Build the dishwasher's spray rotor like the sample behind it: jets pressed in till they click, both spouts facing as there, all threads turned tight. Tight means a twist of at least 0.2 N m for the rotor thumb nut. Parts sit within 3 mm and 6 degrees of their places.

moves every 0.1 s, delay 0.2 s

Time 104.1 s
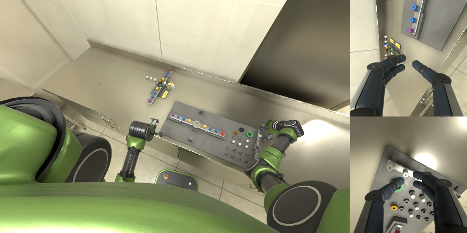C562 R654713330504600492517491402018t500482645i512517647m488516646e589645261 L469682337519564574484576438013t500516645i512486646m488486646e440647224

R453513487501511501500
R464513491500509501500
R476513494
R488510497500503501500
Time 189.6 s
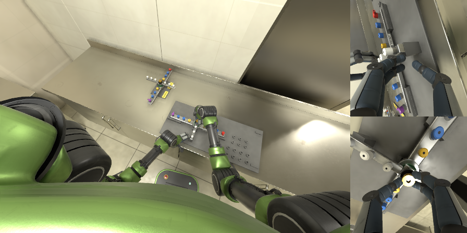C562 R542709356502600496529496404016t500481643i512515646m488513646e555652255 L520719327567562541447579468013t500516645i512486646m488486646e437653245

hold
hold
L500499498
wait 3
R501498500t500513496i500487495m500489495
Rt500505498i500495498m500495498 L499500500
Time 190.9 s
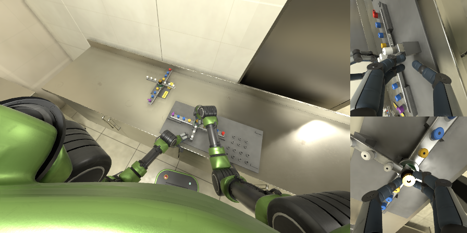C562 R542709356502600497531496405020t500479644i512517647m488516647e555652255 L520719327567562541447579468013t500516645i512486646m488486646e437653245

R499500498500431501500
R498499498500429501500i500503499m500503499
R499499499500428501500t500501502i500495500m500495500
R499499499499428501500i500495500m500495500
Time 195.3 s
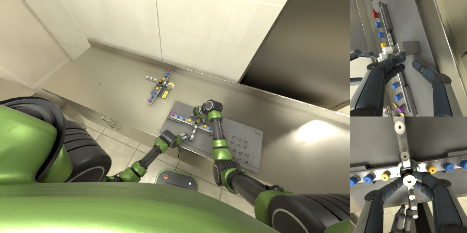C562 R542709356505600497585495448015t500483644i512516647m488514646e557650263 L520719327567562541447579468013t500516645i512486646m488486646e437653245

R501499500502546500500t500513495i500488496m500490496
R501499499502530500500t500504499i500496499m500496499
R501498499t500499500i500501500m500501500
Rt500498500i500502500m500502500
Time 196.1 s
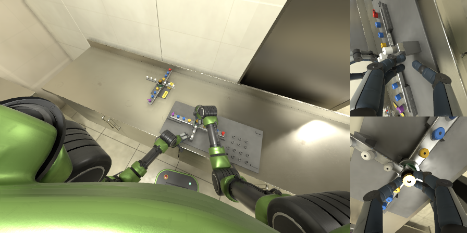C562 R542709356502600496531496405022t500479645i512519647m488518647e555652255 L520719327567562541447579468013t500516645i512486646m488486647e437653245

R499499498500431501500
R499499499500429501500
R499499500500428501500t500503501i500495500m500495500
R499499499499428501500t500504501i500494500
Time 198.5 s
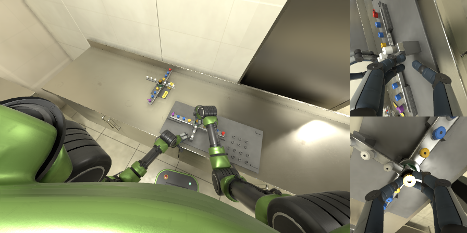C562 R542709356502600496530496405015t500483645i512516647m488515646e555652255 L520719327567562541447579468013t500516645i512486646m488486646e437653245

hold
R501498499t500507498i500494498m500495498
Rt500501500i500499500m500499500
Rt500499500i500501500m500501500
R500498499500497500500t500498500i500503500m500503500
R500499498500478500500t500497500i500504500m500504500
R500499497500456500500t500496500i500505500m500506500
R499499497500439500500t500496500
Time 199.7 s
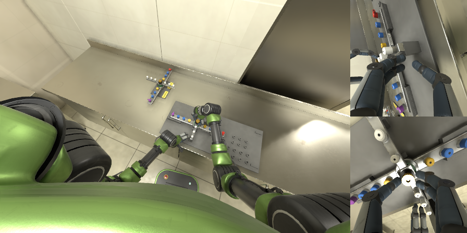C562 R542709355505600497577495436029t500476646i512523647m488522647e556651259 L520719327567562541447579468013t500516645i512486646m488486646e437653245

R499500499499433501500t500506500i500493500m500494500
R499500499499452501500t500506500i500493500m500494500
R500500498499473500500t500501500i500498499m500494500
R500499498t500505498i500495498m500496499
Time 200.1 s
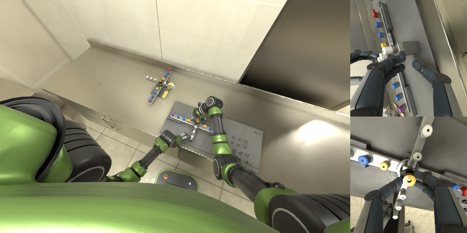C562 R542709355505600502599495511020t500481646i512518648m488518647e557648270 L520719327567562541447579468013t500516645i512486646m488486646e437653245

R500500498499500500500t500512495i500489496m500491496
R500500499500514500500t500519492i500484494m500487494
R500500500500530500500t500520491i500483493m500485494
R500499500500546500500m500486494
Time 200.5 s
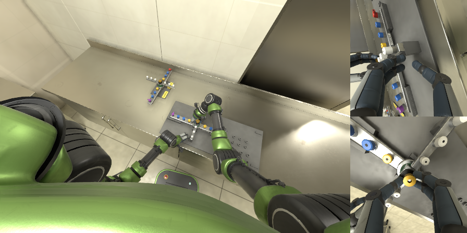C562 R542709355505600502594495534017t500482646i512517647m488516647e557646274 L520719326567562541447579468013t500516645i512486646m488486646e437653245

R500499500500556500500
R501499500501564500500t500516493i500486495m500488495
R501499499501568500500t500518492i500485494m500486494
R501499499502569500500
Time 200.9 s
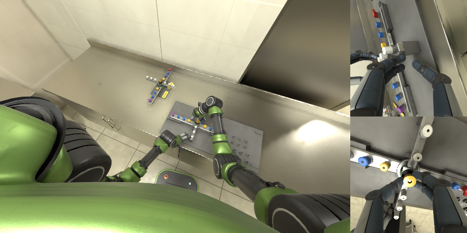C562 R542709355505600500600495500015t500483645i512516647m488516647e557648268 L520719326567562541447579468013t500516645i512486646m488486646e437653244

R501499499502566501500t500519492
R500499499502557501500
R500499499502546500500t500514494i500489496m500489496
R500498499501530500500t500505498i500496499m500496499
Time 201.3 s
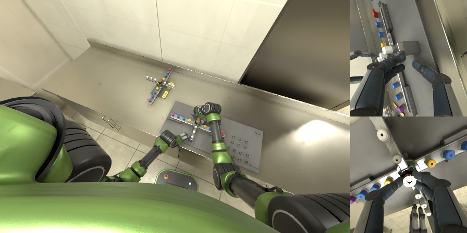C562 R542709356504600496566494425015t500483645i512516647m488515646e556652258 L520719326567562541447579468013t500516645i512486646m488486646e437653244

Rt500499500i500501500m500501500
Rt500498500i500502500m500502500
R500498499500498499500t500497500i500503500m500503500
R500498498500478499500t500497500i500504500m500504500
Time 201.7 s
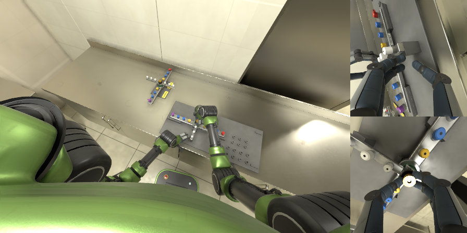C562 R542709356501600496531496405017t500482645i512516647m488516647e555652255 L520719326567562541447579468013t500516645i512486646m488486646e437653245

R499499497500456499500t500496500i500505499m500505500
R499499497500438500500t500498500
R499499498500431501500i500502500m500502500
R499499499500429501500
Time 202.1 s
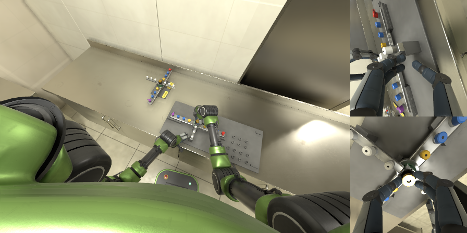C562 R542709355503600496547495412026t500477645i512521647m488520647e556652256 L520719327567562541447579468013t500516645i512486646m488486646e437653245

R499499500500429501500t500504500i500496500m500496500
R499500500499429501500t500505500i500495500m500495500
R500500499499432501500t500505500i500495500m500495500
R500499499499451501500t500505500i500495500m500495500
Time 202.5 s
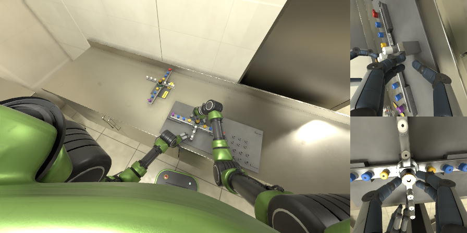C562 R542709355506600499596494472027t500477645i512522647m488522647e557650264 L520719327567562541447579468013t500516645i512486646m488486646e437653245

R500499498t500502500i500495500m500495500
Ri500499499m500499499
R500499498500500500500t500508497i500494498m500494498
R500500499500514500500t500515493i500488495m500489495
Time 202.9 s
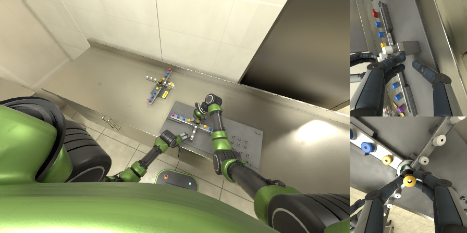C562 R542709355504600502595495530019t500481646i512518647m488517647e557646273 L520719326567562541447579468013t500516645i512486646m488486646e437653244

R500500500500529500500t500519491i500484494m500485494
R500499500500545500500
R500499500500556500500m500485494
R501499500501564500500
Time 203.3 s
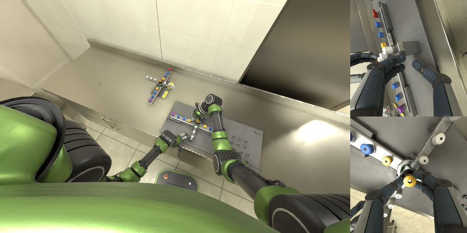C562 R542710355505600501598495522016t500484645i512517646m488516646e557647272 L520719326567562541447579468013t500516645i512486646m488486646e437653244

R501499500501569500500
R501499499501569500500
R501499499501566500500
R500499499502557500500
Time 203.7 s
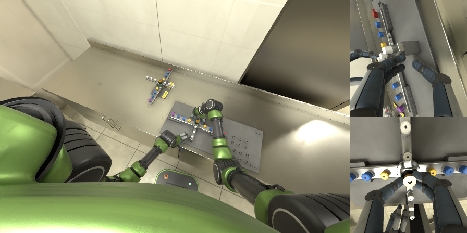C562 R542710356505600497589494455015t500483645i512516646m488516646e557650263 L520719326567562541447579468013t500516645i512486646m488486646e437653245

R500499499502546500500t500514495i500490496m500489496
R500498499502530500500t500505499i500496499m500496499
Rt500499500i500501500m500501500
R500498499t500498500i500502500m500502500
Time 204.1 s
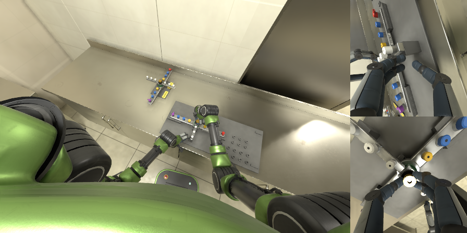C562 R542710356502600496541495409016t500483645i512516646m488516646e555652256 L520719326567562541447579468013t500516645i512486646m488486646e437653244

R500498499500498500500t500497500i500503500m500503500
R500499498500478500500t500497500i500503500m500503500
R500499497500456500500
R499499497500438500500i500503500m500503500
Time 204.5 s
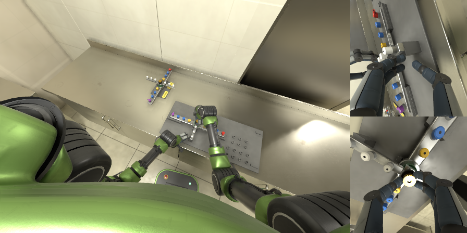C562 R542709356502600496529496404021t500480645i512519647m488518646e555652255 L520719327567562541447579468013t500516645i512486646m488486646e437653245

R499499498500431500500
R499499499500429500500
R499499500500429501500t500504500i500495500m500496500
R499499500499428501500m500495500
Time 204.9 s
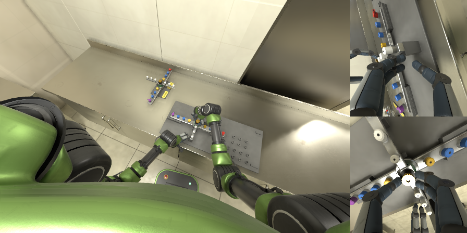C562 R542709355504600497570495428026t500478645i512521647m488521647e556651259 L520719327567562541447579468013t500516645i512486646m488486646e437653245

R499500499499432501500t500504500i500495500m500495500
R500499499499451501500t500499500i500498500m500495500
R500499498t500503499i500497499m500498499
Rt500510496i500492497m500493497
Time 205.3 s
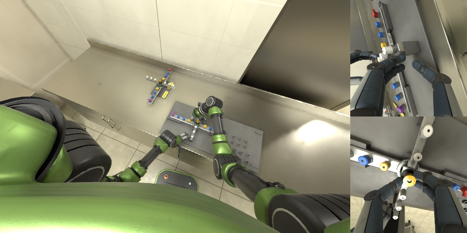C562 R542709355505600501599495512020t500481645i512518647m488518647e557647270 L520719327567562541447579468013t500516645i512486646m488486646e437653245

R499499499500500500500t500517493i500486495m500488495
R499499499500514499500t500518492i500484494m500486494
R500499500500529499500m500486495
R500499500500545500500t500516493
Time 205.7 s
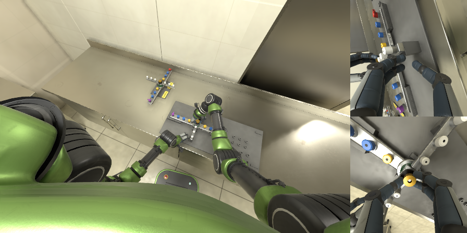C562 R542709355504600502594496534017t500483645i512518647m488516646e557646274 L520719326567562541447579468013t500516645i512486646m488486646e437653244

R500499500501556500500
R501499500501564500500
R501499500501569500500
R501499500501569501500
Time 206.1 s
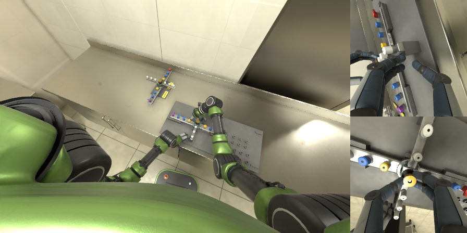C562 R542710355505600500600495501016t500484644i512517646m488516646e557648268 L520719326567562541447579468013t500516645i512486646m488486646e437653244

R501499500502566501500
R501499499502557500500
R501499499502546500500
R500499499501529500500
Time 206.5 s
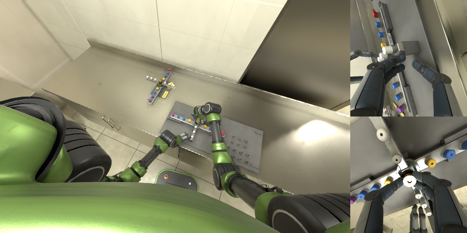C562 R542710356503600496565495424015t500483644i512516646m488515646e556652258 L520719326567562541447579468013t500516645i512486646m488486646e437653245

hold
R500499499500505499500
hold
hold
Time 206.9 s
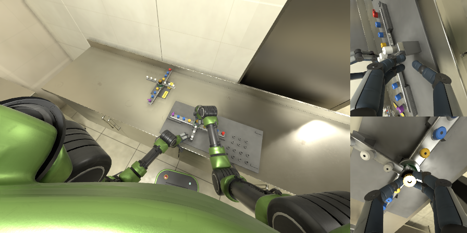C562 R542710356501600496529496404015t500483644i512516646m488515646e555652255 L520719327567562541447579468013t500516645i512486646m488486646e437653245

hold
R500498499t500512495i500489496m500490496
Rt500504499i500496499m500497499
Rt500499500i500501500m500501500
R500498499500496500500t500498500i500502500m500502500
R500498498500478500500t500497500i500503500m500503500
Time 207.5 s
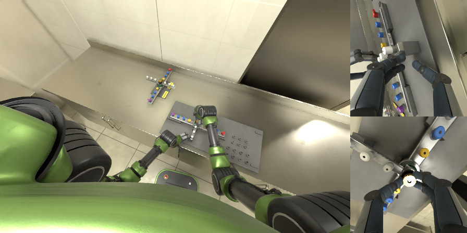C562 R542709356502600496528495404017t500482644i512517647m488516646e555652255 L520719327567562541447579468013t500516645i512486646m488486646e437653245

R500499497500456500500i500503500m500503500
R500499496500439500500t500498500
R499499497500432501500
R499499498500430501500
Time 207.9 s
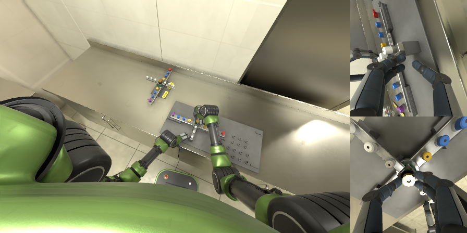C562 R542709355504600496554495416024t500479645i512520647m488519646e556652256 L520719327567562541447579468013t500516645i512486646m488486646e437653245

R499499499500429501500t500498501i500495500m500496500
R500500499500429501500
R500500499499433501500i500494500m500495500
R499499499499452501500i500499499m500495500
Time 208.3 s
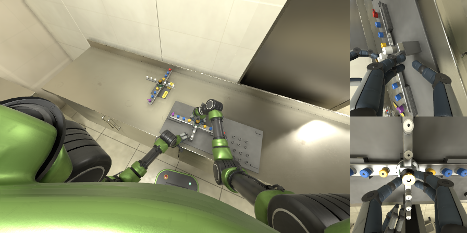C562 R542709355506600500598495481025t500477645i512519647m488519646e557650264 L520719327567562541447579468013t500516645i512486646m488486646e437653245

R499499499499473500500i500499499m500495500
Rt500504499i500496499m500498499
R499499499500500499500t500510497i500491497m500494497
R499500500500514500500t500516494i500486495m500489495
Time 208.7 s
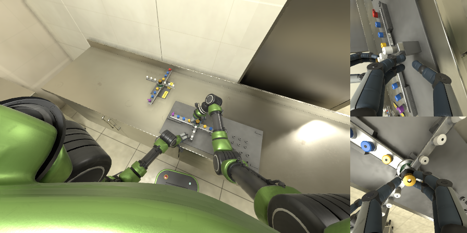C562 R542709355504600502595495532024t500476646i512518647m488515647e557646273 L520719326567562541447579468013t500516645i512486646m488486646e437653244

R499500500500530500500t500516493i500483493m500487494
R499499500500546500500t500514494m500487494
R500499500500556499500t500514494i500484494m500486494
R500499500500564500500m500486495
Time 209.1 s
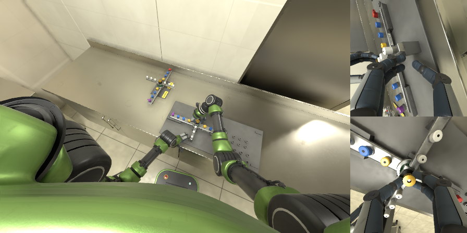C562 R542710355504600501599495515016t500482644i512516646m488514646e557647272 L520719326567562541447579468013t500516645i512486646m488486646e437653245

R500499501501568500500
R500499501501569500500m500487495
R500499501502565500500
R500499501502556500500
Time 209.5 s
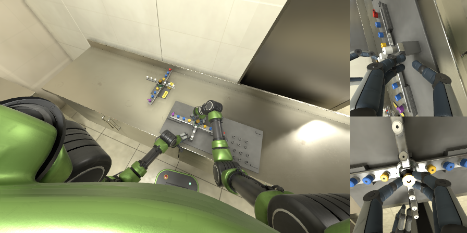C562 R542710355505600497584494446015t500482644i512515646m488513646e557650262 L520719327567562541447579468013t500516645i512486646m488486646e437653245

R501499500502546500500t500512496i500489496m500490496
R500498500501529500500t500504499i500496499m500497499
R501498500501515500500t500499500i500501500m500501500
Rt500498500i500502500m500502500
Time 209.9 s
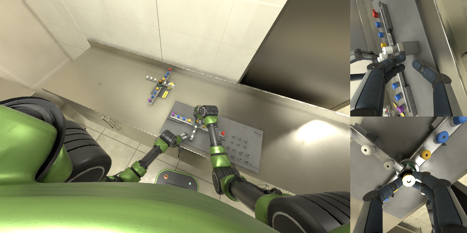C562 R542710356502600496536495407016t500481644i512515646m488514646e556652256 L520719327567562541447579468013t500516645i512486646m488486646e437653245

R500498499500498500500t500497500i500502500m500502500
R500499498500478500500
R499499497499456500500t500499500
R499500497500438500500t500502499
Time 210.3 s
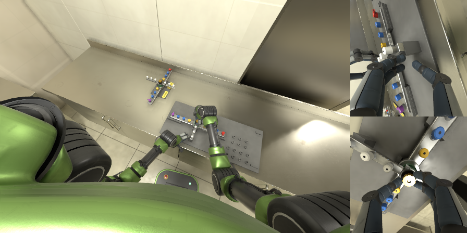C562 R542709356502600496530496405022t500479644i512518647m488517647e555652255 L520719327567562541447579468013t500516645i512486646m488486646e437653245

R499499497500431500500t500502500i500503500m500504500
R499499498500429501500
R500499499500429501500t500497502i500495500m500496500
R500500499499429501500t500496501i500495500m500495500
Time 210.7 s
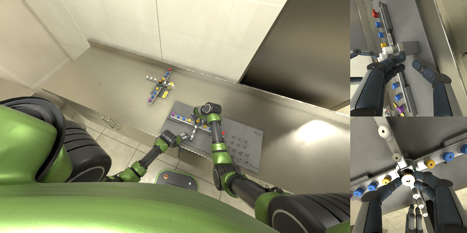C562 R542709355505600497582494444023t500478644i512520647m488519646e556651259 L520719327567562541447579468013t500516645i512486646m488486646e437653245

R500500499499433501500i500495500
R499499499499452501500i500499499m500495500
R499499499499474501500i500499499m500498500
Rt500505499i500495498m500497499
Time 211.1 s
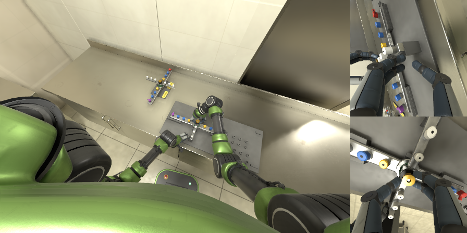C562 R542710355505600502598495519024t500475645i512517647m488515646e557648270 L520719327567562541447579468013t500516645i512486646m488486647e437653245

R499499499500500500500t500511497i500489497m500492497
R499499500500514499500t500517494i500484494m500487494
R498500500500529499500t500515494i500484494m500487494
R499499500500545499500t500515495i500484494m500487495
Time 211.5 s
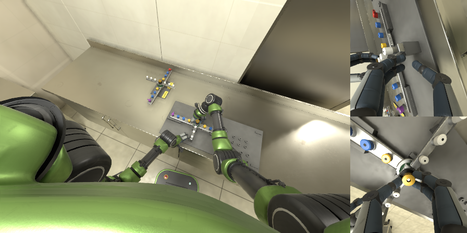C562 R542709355504600502595496532017t500480644i512516647m488513646e557646273 L520719326567562541447579468013t500516645i512486646m488486646e437653245

R499499500501556500500i500484494
R500499500501564500500
R500499501501569500500t500515494
R500499501501568500500
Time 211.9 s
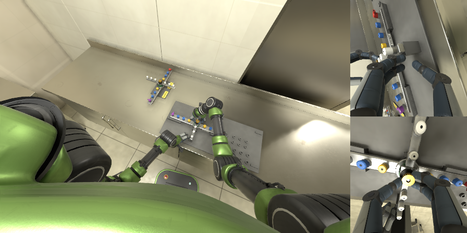C562 R542710355505600499598495482015t500481644i512515646m488511646e557649268 L520719326567562541447579468013t500516645i512486646m488486646e437653245

R501499501502565500500
R501499501502556501500
R501499501502546501500t500511496i500489496m500491496
R501499500501530500500t500504499i500496499m500497499
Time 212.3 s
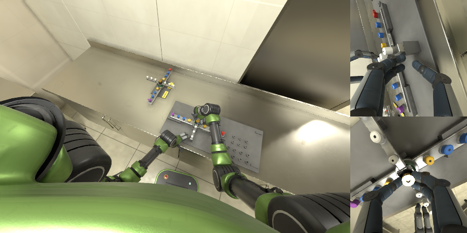C562 R542710355504600496565494424015t500481644i512514646m488511646e556652258 L520719327567562541447579468013t500516645i512486646m488486647e437653245

R502498500t500499500i500501500m500501500
Rt500498500i500502500m500502500
R501498499500497500500t500497500i500503500m500502500
R501499498500477500500t500497500m500501499
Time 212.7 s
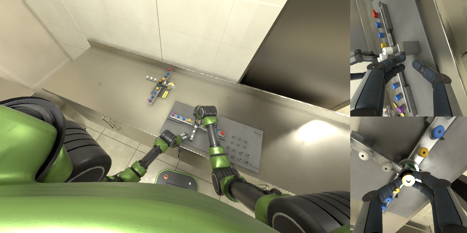C562 R542709356501600496528496404018t500480644i512516647m488514647e555652255 L520719327567562541447579468013t500516645i512486646m488486646e437653245

R500500497500455500500t500499500
R500500497500439500500t500502500
R499499497500432500500t500503500
R499499498500429500500t500504499
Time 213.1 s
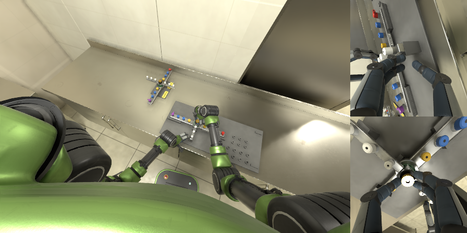C562 R542709355503600496547495412023t500477644i512518647m488516646e556652256 L520719327567562541447579468013t500516645i512486646m488486646e437653245

R499499498500429500500t500498501i500495500m500498501
R499500499499429501500t500497501i500494500m500497501
R499500499499433501500i500494499m500496500
R499499499499451501500i500499499m500495500
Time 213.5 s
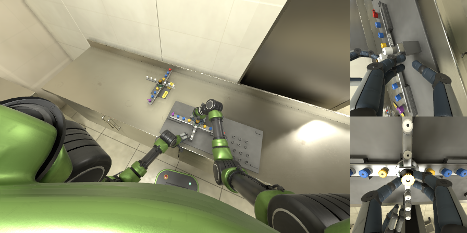C562 R542709355506600500598494481021t500477645i512517647m488515646e557650264 L520719326567562541447579468013t500516645i512486646m488486646e437653245

Ri500497499m500499500
Rt500507498i500491497m500495498
R499499499499500500500t500515495i500485494m500490495
R499499500500514500500t500519493i500481493m500486494
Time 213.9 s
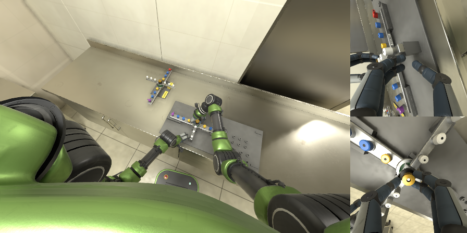C562 R542710355504600502595495532023t500475645i512517648m488512647e557646273 L520719326567562541447579468013t500516645i512486646m488486647e437653245

R499499500500529500500t500514495i500482493
R499499500500546499500t500514495i500482493
R499499501500556500500
R499499501501565500500
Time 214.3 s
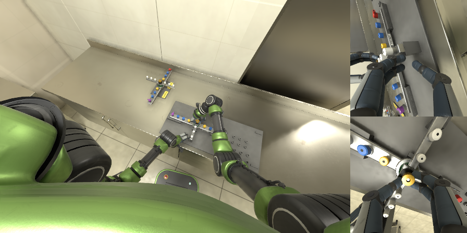C562 R542710355504600501598496521014t500481643i512515647m488510646e557647271 L520719326567562541447579468013t500516645i512486646m488486646e437653244

R500499501501568500500
R500499501501569500500
R501499501501565500500
R501499501502556500500
